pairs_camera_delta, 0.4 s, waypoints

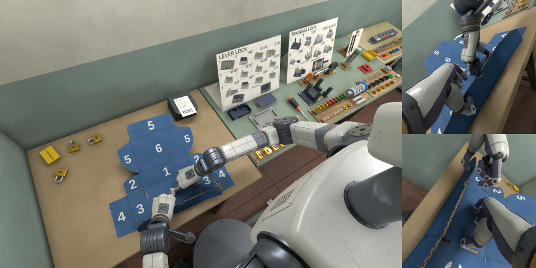R -64 235 954, -12 52 84, -92 26 -29, 28, tips 16 17 107, 16 77 107, 6 44 74, -10 40 66, -21 39 59. L -122 279 856, -10 33 94, -13 93 -34, 27, tips 12 -18 106, 16 -77 108, 6 -44 74, -10 -40 66, -21 -39 60. Base. Camera 934, 12 -52 -84

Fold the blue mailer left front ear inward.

R: position x=+4 y=+8 z=+14 rotation rx=+0.6 ry=+1.5 rz=-1.2 grip=+5 thumb thumb_x=+1 thumb_y=-2 thumb_z=+1 index index_x=-1 index_y=+6 index_z=+5 middle middle_x=+0 middle_y=+0 middle_z=+0 ring ring_x=+0 ring_y=+0 ring_z=+0 little little_x=+0 little_y=+0 little_z=-1 | L: position x=-5 y=+35 z=-13 rotation rx=-3.6 ry=+3.7 rz=+5.9 grip=+1 thumb thumb_x=+4 thumb_y=+1 thumb_z=+0 index index_x=+0 index_y=+0 index_z=+0 middle middle_x=+0 middle_y=+0 middle_z=+0 ring ring_x=+0 ring_y=+0 ring_z=+0 little little_x=+0 little_y=+0 little_z=+0 | base forward=+0 left=+0 turn_left=+0.0
